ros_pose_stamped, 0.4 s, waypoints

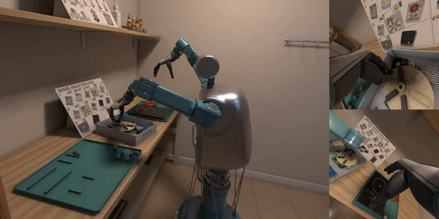R 425 -121 329, 0 0 -100, 100 0 0, 96, tips 15 -12 123, 21 106 124, 4 106 125. L 621 141 85, 2 2 -100, -68 -73 -3, 9, tips 15 -33 125, 23 -58 126, 7 -57 126. Base. Camera 82 1102 529, 24 -92 -32, -96 -27 6
right_pose: {position: {x: 0.4246, y: -0.1211, z: 0.3293}, orientation: {x: 0.707, y: 0.707, z: 0.000, w: 0.000}}
right_gripper: {position: 0.0960}
right_thumb: {thumb_x: 0.0150, thumb_y: -0.0120, thumb_z: 0.1231}
right_index: {index_x: 0.0212, index_y: 0.1056, index_z: 0.1243}
right_middle: {middle_x: 0.0040, middle_y: 0.1063, middle_z: 0.1253}
left_pose: {position: {x: 0.6214, y: 0.1411, z: 0.0851}, orientation: {x: -0.930, y: 0.367, z: -0.003, w: 0.013}}
left_gripper: {position: 0.0090}
left_thumb: {thumb_x: 0.0150, thumb_y: -0.0334, thumb_z: 0.1249}
left_index: {index_x: 0.0235, index_y: -0.0581, index_z: 0.1257}
left_middle: {middle_x: 0.0068, middle_y: -0.0567, middle_z: 0.1258}
base: {forward: 0.0000, left: 0.0000, turn_left: 0.000}

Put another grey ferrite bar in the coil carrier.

right_pose: {position: {x: 0.4246, y: -0.1210, z: 0.3296}, orientation: {x: 0.707, y: 0.707, z: 0.000, w: 0.000}}
left_pose: {position: {x: 0.6329, y: 0.0790, z: 0.0647}, orientation: {x: -0.924, y: 0.382, z: -0.007, w: 0.010}}
left_gripper: {position: 0.0000}
left_thumb: {thumb_x: 0.0157, thumb_y: -0.0411, thumb_z: 0.1221}
left_index: {index_x: 0.0228, index_y: -0.0551, index_z: 0.1248}
left_middle: {middle_x: 0.0064, middle_y: -0.0521, middle_z: 0.1239}
base: {forward: 0.0000, left: 0.0002, turn_left: 0.000}
